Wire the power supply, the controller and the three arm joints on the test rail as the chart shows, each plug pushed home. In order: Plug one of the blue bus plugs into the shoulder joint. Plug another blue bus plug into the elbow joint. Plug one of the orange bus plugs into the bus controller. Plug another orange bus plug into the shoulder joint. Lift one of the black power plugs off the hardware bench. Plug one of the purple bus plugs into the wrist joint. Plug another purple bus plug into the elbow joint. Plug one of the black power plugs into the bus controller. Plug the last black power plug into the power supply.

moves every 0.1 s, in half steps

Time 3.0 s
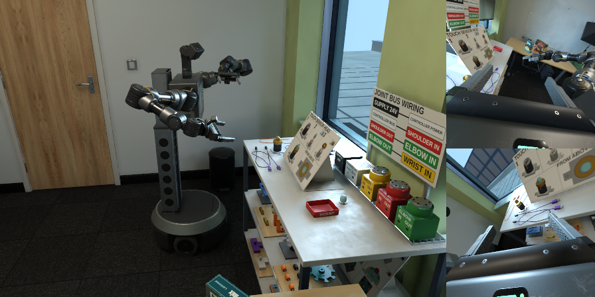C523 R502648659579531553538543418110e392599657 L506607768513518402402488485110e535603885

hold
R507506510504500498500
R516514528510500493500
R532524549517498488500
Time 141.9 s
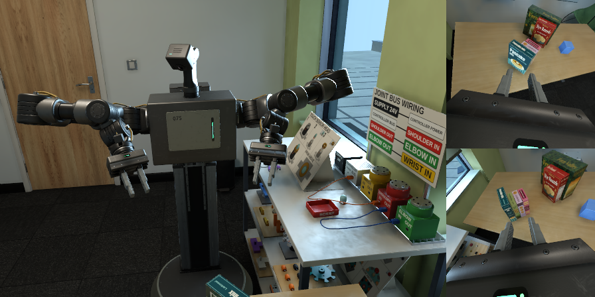C523 R436623465544557431416500446033e345575516 L523623476476558422405500530033e595568551

B433500505
B436500504
B440500504
B445500504
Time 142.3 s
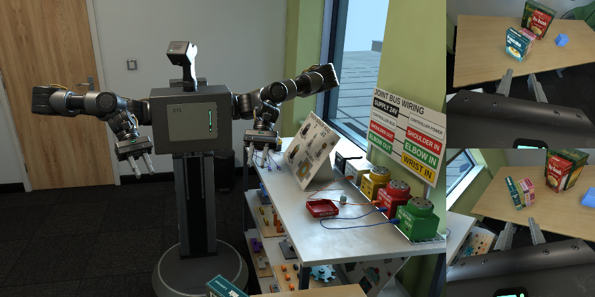C523 R434622493545557431416500445033e342575543 L521622505476557422404500529033e592568581

B453500503
B460500503
B471500502
B480500502
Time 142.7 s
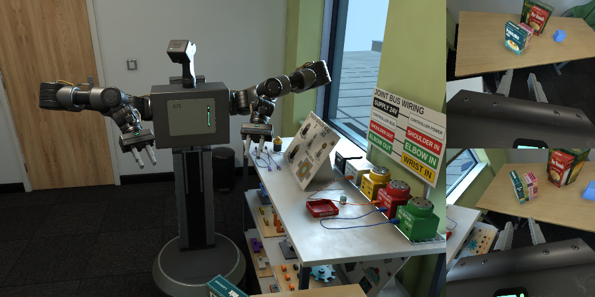C523 R433622508545557431417500445033e341575559 L519622521477557421404500528033e590568600

B491500501
B498500502
B501500505
B500500511
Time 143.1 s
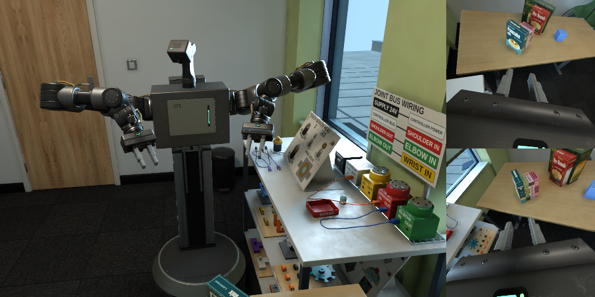C523 R435623508546557432417500444033e341575560 L521623522478558421404500527033e590568603

B500500518
B500500525
R503498501 L503500503 B500500530
B500500535
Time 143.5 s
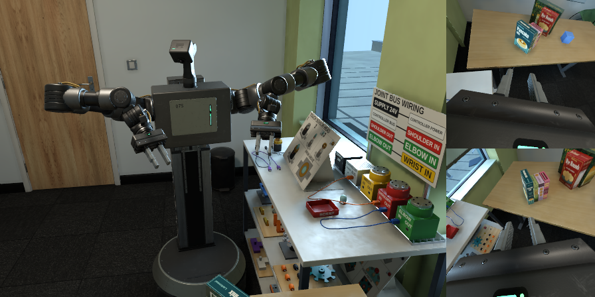C523 R447622508552557436422500437033e349575553 L532623529485558420402500519033e594568613

B500500540
R503500501 B500500545
B500500550
B500500555
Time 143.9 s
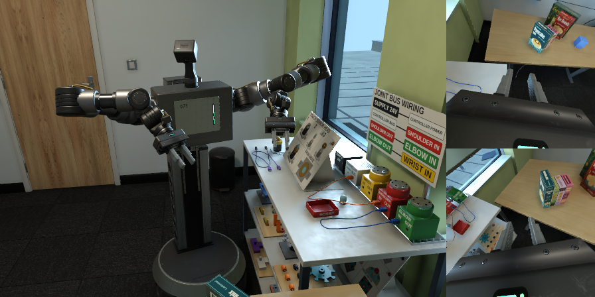C523 R469623508560557444432500427033e365575539 L550623541496558418400500505033e600568633

L503500501 B500500559
B500500563
L501498502 B500500567
B500500569
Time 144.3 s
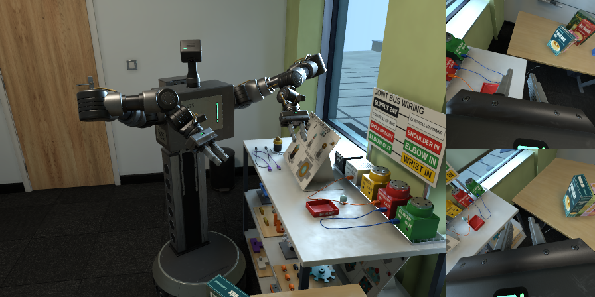C523 R495623513569557455445500416033e389575525 L569623559510558419401500488033e602568661

R501498502 B500500573
B500500576
B500500579
R501500502 L501500502 B500500580
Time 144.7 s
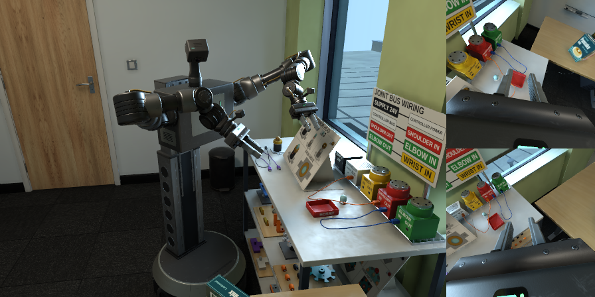C523 R532623529578557475469500405033e423575513 L592623593531558424407500462033e598568696

B500500582
B500500584
B500500585
B500500585
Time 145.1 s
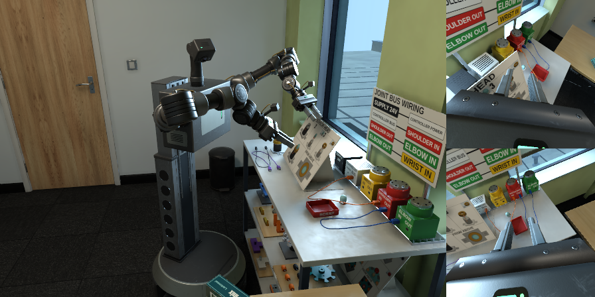C523 R563623553582557495494500400033e461575510 L605623630549558435420500440033e585568731

B500500585
B499500585
B499500584
B500500583
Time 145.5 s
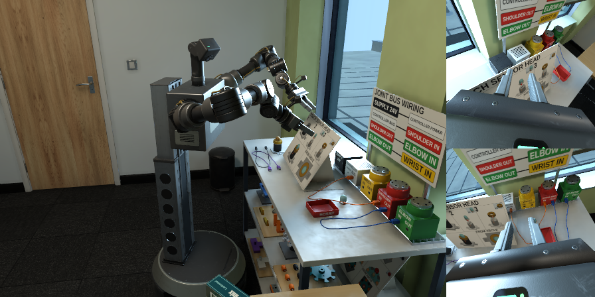C523 R585623581581557514517500401033e500575517 L607623666563558447436500423033e562568763

B500500581
B500500580
B500500579
B500500576
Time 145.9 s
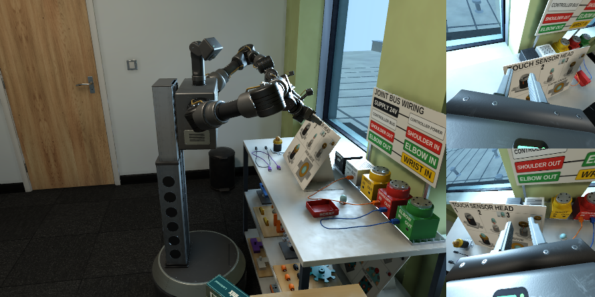C523 R602623619574557535543500410033e533575533 L600623707575558466459500409033e534568786

B500500572
B500500568
B500500565
B500500561
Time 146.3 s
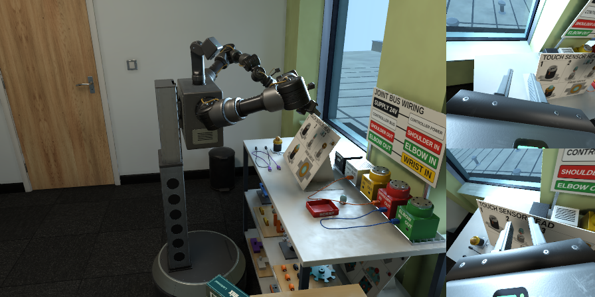C523 R607623651565557550561500421033e559575552 L588623736580558482479500402033e506568800

B500500557
L499500498 B500500553
R499500498 B500500548
B500500544
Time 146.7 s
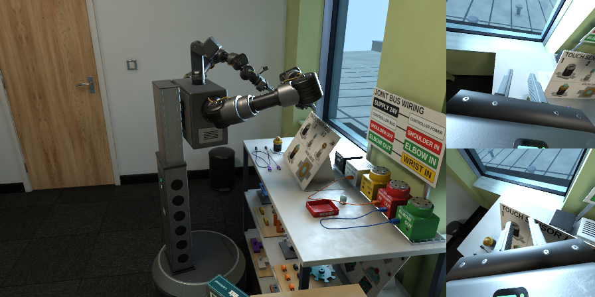C523 R607623672557557559571500430033e575575571 L576623754582558494493500400033e482568806

B500500538
B500500532
R499498498 L501500497 B500500527
B500500522
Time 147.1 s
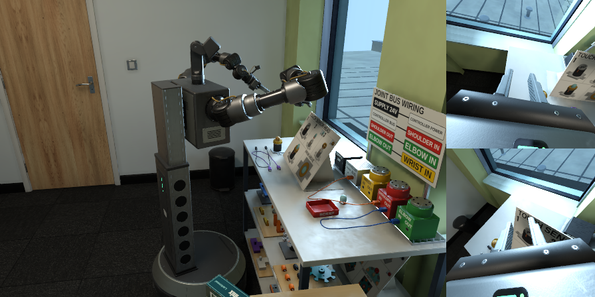C523 R604622689551557565579500438033e583575584 L565623767582558503504500400033e467568808

R501500497 B500500516
R500500496 L502498499 B500500511
R501500497
hold
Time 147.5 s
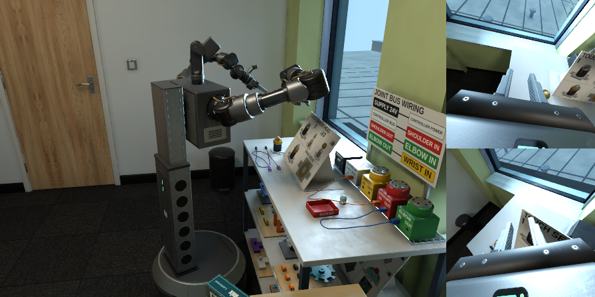C523 R604622693549557566580500441033e586575588 L562623770582558505506500400033e462568809

hold
hold
hold
R486518508500494500500
R472540516498488501500
